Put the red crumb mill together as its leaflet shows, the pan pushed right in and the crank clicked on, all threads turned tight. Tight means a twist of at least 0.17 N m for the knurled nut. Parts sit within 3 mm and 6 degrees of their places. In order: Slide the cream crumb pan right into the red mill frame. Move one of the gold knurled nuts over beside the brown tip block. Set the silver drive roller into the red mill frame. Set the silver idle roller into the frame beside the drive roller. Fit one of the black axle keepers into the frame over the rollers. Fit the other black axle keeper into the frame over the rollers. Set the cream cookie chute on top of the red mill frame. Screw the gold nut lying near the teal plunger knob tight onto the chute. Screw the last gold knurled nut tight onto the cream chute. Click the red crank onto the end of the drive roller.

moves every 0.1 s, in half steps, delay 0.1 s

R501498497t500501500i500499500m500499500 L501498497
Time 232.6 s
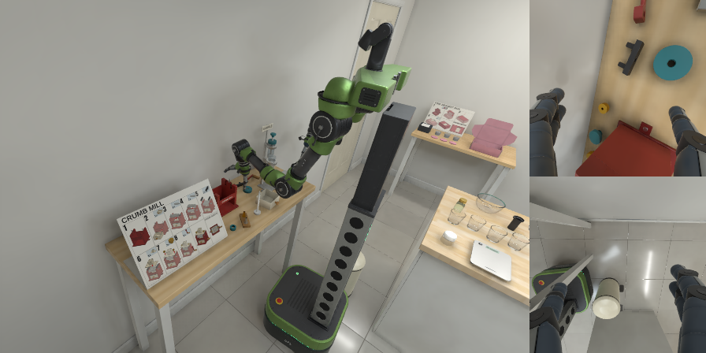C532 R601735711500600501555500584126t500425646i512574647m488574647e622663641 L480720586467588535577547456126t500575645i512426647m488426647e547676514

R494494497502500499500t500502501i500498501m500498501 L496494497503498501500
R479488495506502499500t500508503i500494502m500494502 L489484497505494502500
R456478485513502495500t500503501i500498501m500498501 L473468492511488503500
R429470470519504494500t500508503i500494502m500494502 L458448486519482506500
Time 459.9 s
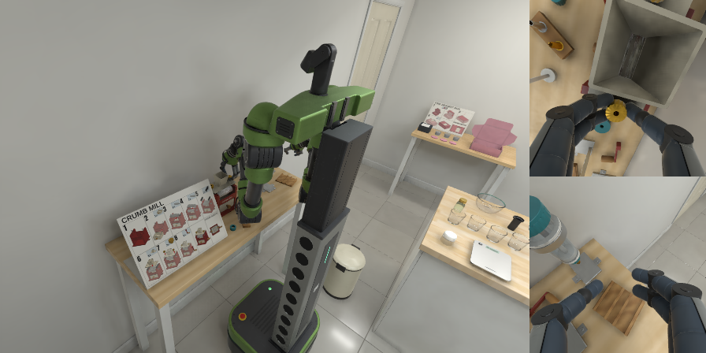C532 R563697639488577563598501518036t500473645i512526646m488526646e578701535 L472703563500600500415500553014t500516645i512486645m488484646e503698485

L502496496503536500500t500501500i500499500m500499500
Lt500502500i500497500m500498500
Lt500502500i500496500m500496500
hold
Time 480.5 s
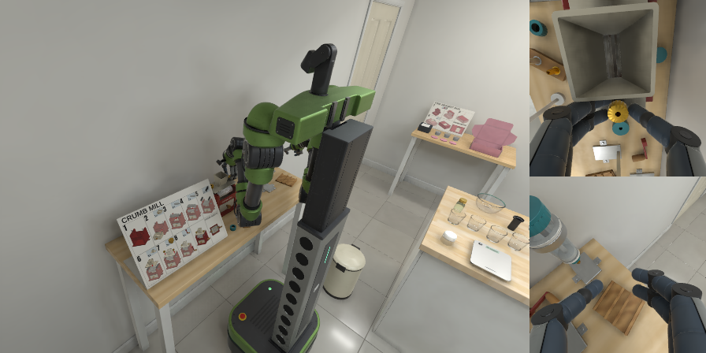C532 R563697639488577563598501518036t500473645i512526646m488526646e578701535 L472703563500600500434500576021t500521644i512484645m488483645e503698482

L500500497502454499500
L500500497502424499500
L502498499500406500500
L502498499500416500500t500498500
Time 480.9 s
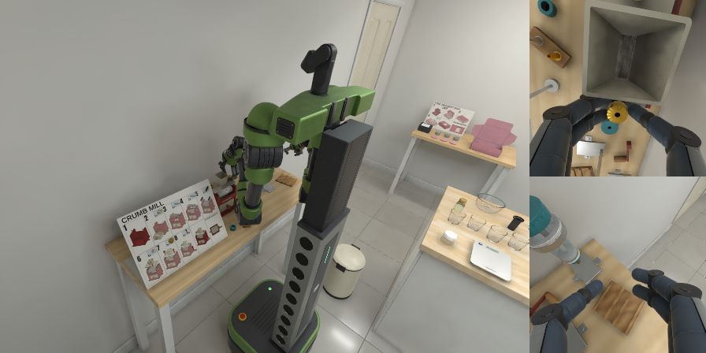C532 R563697639488577563598501518036t500473645i512526646m488526646e578701535 L472703562500600501411500546021t500521644i512484645m488482645e503698486

L500498500501448502500t500497500
Lm500501500
L500498497498494501500
Lt500499502i500502501m500498501
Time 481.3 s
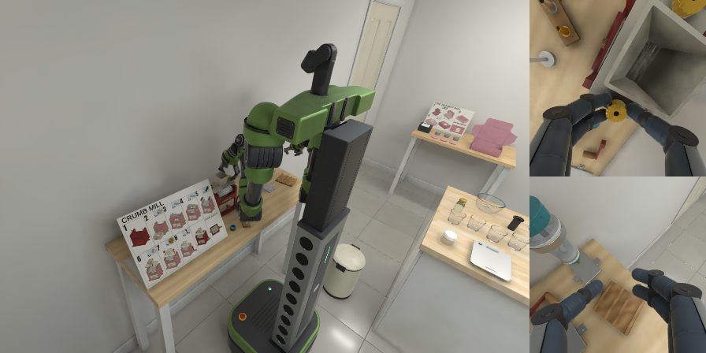C532 R563697639488577563598501518036t500473645i512526646m488526646e578701535 L472703563500600501403499525019t500519644i512484645m488482646e504697488

hold
Lt500499502
Lt500496500
Lt500490496i500507498m500509498
Lt500481490i500514494m500516494
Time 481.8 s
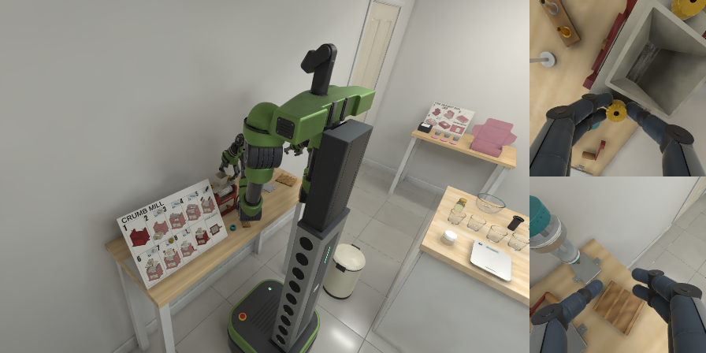C532 R563697639488577563598501518036t500473645i512526646m488526646e578701535 L472703563499600500403499524018t500518646i512485646m488480646e504697489

L500500497500516500500t500485492i500512495m500513495
L502498496500548500500t500483493i500513495m500513495
L502498496500576500500t500484494
L502498496500594500500t500482493i500513495m500514496
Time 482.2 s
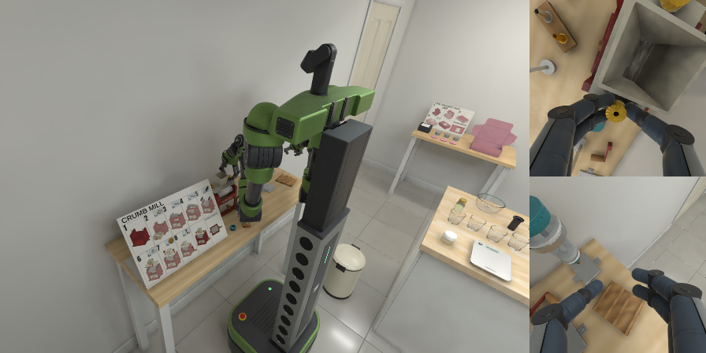C532 R563697639488577563598501518036t500473645i512526646m488526646e578701535 L472703563500600500411500546013t500516644i512488645m488484645e503697486

L502498496503584500500t500479490i500514494m500515494
L502498496503554500500t500477489i500515493m500516494
hold
Lt500478490i500514494m500515494
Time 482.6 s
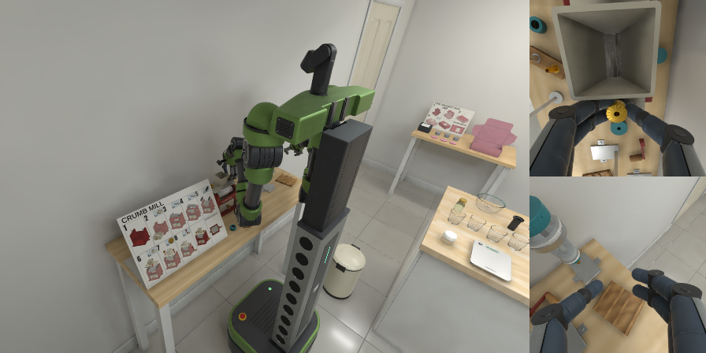C532 R563697639488577563598501518036t500473645i512526646m488526646e578701535 L472703563500600500434499575013t500516644i512489645m488484646e503698482

Lt500479490
hold
Lt500488495i500508497m500508497
Lt500499500i500501500m500501500
Lt500501500i500499500m500499500
Lt500502500i500497500m500497500
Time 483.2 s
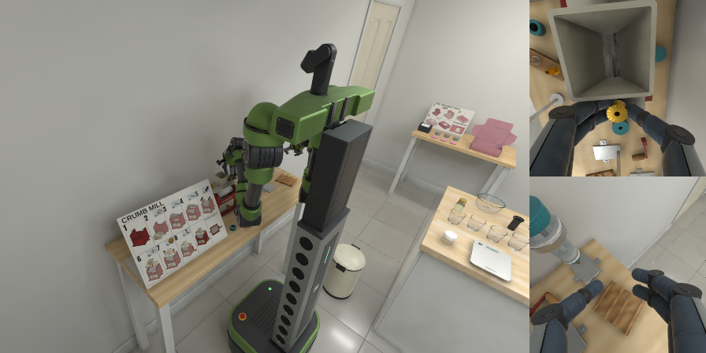C532 R563697639488577563598501518036t500473645i512526646m488526646e578701535 L472703563500600501435499576016t500519645i512488646m488484646e503698482

L500498497t500502500i500496500m500496500
hold
Lt500501499m500499500
hold
L500500497500484500500
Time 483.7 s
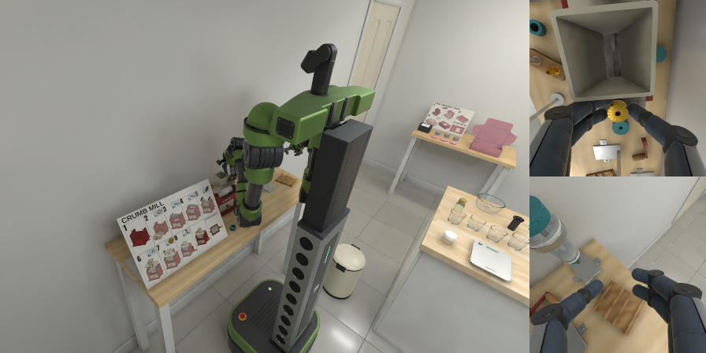C532 R563697639488577563598501518036t500473645i512526646m488526646e578701535 L472703563500600501435499576021t500521645i512484646m488480646e503698482

L500500497500452500500t500500501i500496500m500499500
L500498497500424500500t500501501i500495500
L500498497500406500500i500495501
L500498497500416500500
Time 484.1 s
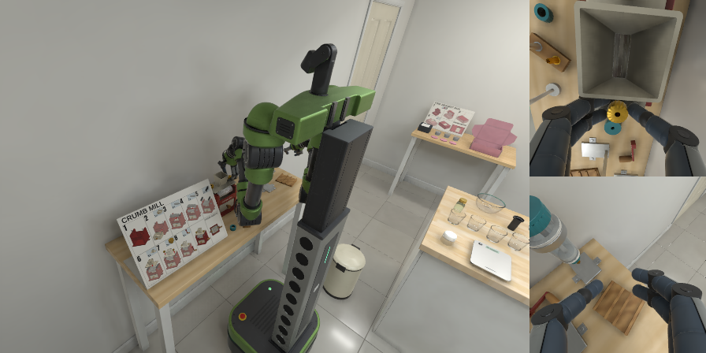C532 R563697639488577563598501518036t500473645i512526646m488526646e578701535 L472703563500600500415500553024t500521645i512481646m488480646e503698486

L502498499500448500500m500499501
Lt500501500
hold
Lt500496500i500505500m500505500
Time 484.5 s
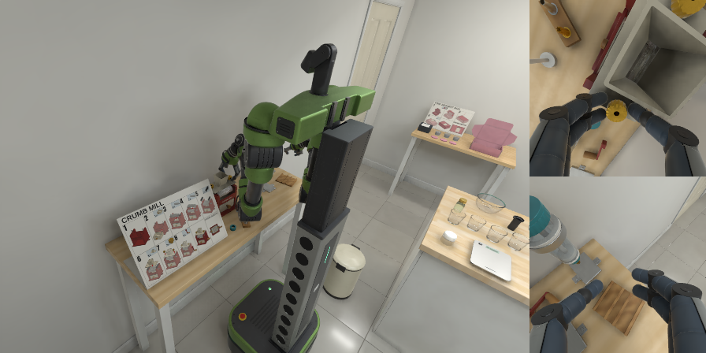C532 R563697639488577563598501518036t500473645i512526646m488526646e578701535 L472703563500600501403500525026t500522645i512479647m488478647e503697489

Lm500506500
Li500505500
Lt500496501i500504500m500505500
Lt500496499i500503499m500505498
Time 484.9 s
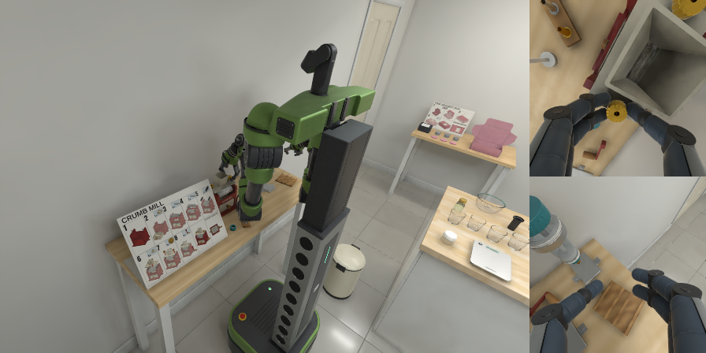C532 R563697639488577563598501518036t500473645i512526646m488526646e578701535 L472703563500600500403500525019t500519645i512483647m488482647e503697489

Lt500485494i500511496m500513495
L500500497500514500500t500477488i500517492m500520491
L500500497500546500500t500481490i500513494m500517492
L500498497501576502500t500483493i500512496m500517494
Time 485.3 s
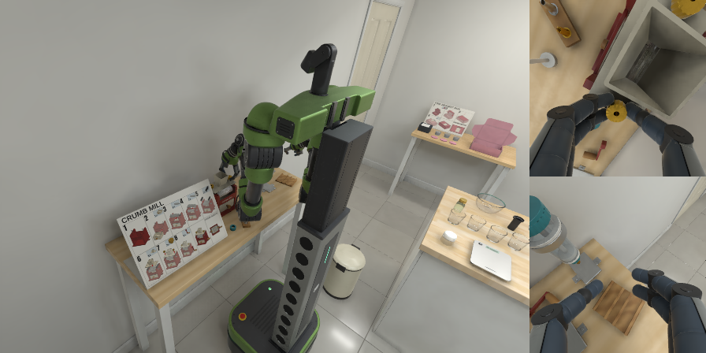C532 R563697639488577563598501518036t500473645i512526646m488526646e578701535 L472703563500600500405500530013t500516644i512487645m488483647e503697488

L500498497501594502500t500486494i500509497m500515495
L500498497501584502500t500483493i500511496m500517494
L500498497501552502500t500481491i500512495m500518493
L502498496t500480491
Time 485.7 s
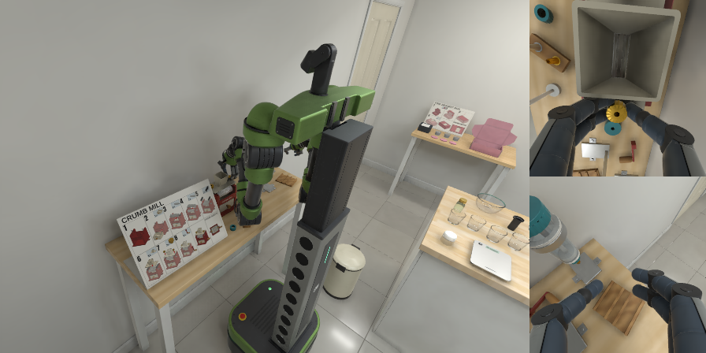C532 R563697639488577563598501518036t500473645i512526646m488526646e578701535 L472703563500600500431500572014t500517644i512488645m488484647e503698483

Lt500481492
Li500511496m500517493
hold
Lt500490496i500506498m500510497
Lt500499500i500501500m500501500
Lt500501500i500499500m500499500
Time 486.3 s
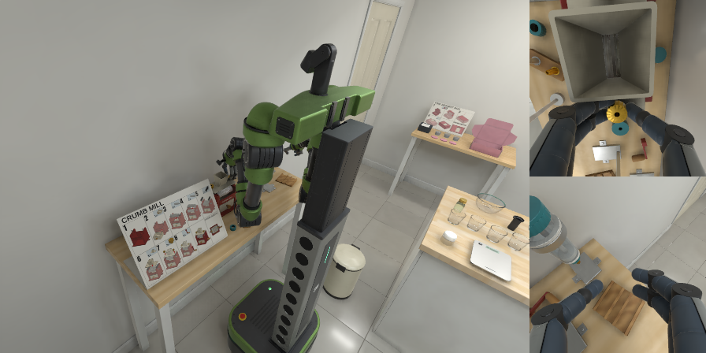C532 R563697639488577563598501518036t500473645i512526646m488526646e578701535 L472703563499600500435499576014t500517645i512488646m488484647e503698482

Lt500502500i500497500m500497500
Lt500503500i500496500m500496500
hold
Lt500502499
